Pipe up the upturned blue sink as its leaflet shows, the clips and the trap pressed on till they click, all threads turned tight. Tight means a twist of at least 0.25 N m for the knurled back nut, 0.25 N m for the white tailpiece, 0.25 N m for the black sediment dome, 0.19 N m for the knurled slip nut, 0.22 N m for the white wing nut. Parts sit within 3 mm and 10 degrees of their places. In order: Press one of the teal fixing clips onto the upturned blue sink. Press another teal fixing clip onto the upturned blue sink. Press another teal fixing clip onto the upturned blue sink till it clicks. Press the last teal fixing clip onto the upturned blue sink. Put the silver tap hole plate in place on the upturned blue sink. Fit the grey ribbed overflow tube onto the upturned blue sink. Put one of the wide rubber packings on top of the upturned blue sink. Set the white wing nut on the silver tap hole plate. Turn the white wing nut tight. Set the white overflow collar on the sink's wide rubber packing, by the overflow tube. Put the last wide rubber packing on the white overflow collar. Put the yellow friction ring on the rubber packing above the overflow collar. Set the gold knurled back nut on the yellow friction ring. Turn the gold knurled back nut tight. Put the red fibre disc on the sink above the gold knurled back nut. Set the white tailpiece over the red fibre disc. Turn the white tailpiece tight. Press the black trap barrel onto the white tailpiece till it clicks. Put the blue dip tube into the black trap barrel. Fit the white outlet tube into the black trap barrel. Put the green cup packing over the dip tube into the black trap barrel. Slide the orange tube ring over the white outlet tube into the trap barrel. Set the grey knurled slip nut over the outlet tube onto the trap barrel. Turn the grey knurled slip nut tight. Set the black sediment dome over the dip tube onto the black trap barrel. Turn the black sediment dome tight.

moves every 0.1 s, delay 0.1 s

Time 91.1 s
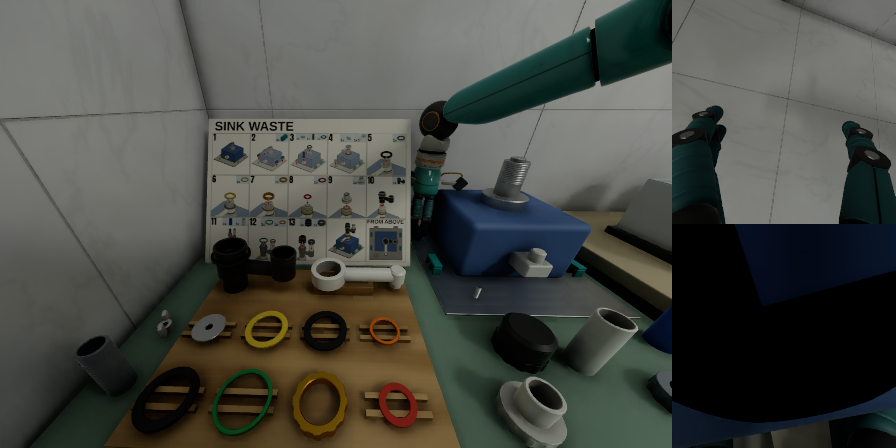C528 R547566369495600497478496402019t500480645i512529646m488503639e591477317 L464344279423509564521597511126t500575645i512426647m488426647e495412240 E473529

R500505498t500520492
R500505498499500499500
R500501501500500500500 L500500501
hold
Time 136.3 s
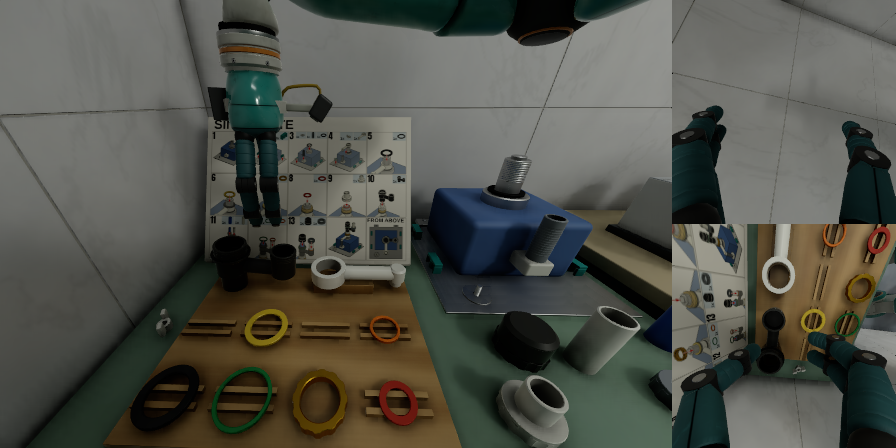C527 R471532321496600498521498402052t500465645i512534647m488534647e546477327 L465343283423509564521597511126t500575645i512426647m488426647e496411244 E473529

R444522482501489501500
R447524483501490502500
R452526485501491502500e456509478
R462529488500492501500
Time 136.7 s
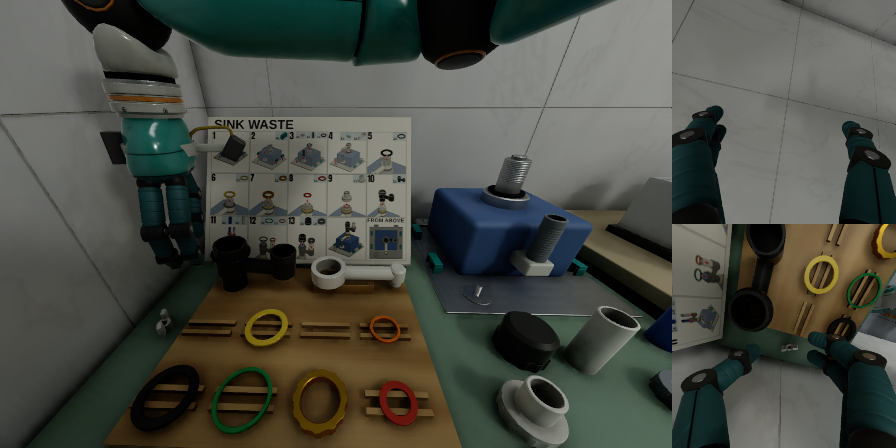C527 R447542313495600497536499407052t500465645i512534647m488534647e523482318 L465343283423509564521597511126t500575645i512426647m488426647e496411244 E473529

R474529493500495501500
R486529496500497501500
R495521499
R500514500
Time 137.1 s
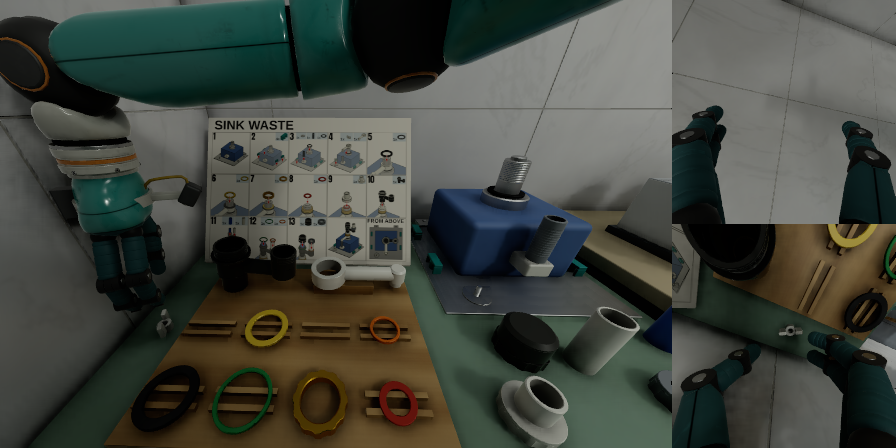C527 R437555310495600496543499410052t500465645i512534647m488534647e515487312 L465344283423509564521597511126t500575645i512426647m488426647e496412245 E473529

hold
hold
hold
R500500500
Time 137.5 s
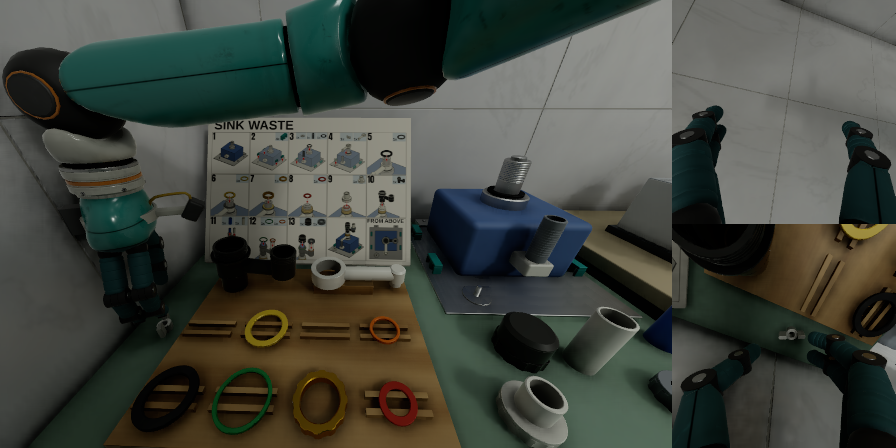C527 R437557310494600497543500410052t500465645i512534647m488534647e515488312 L465344283423509564521597511126t500575645i512426647m488426647e496412244 E473529

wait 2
R500503499500501500500
R500508497
R499515496501502501500
R499520497501502501500
R500520498500502500500
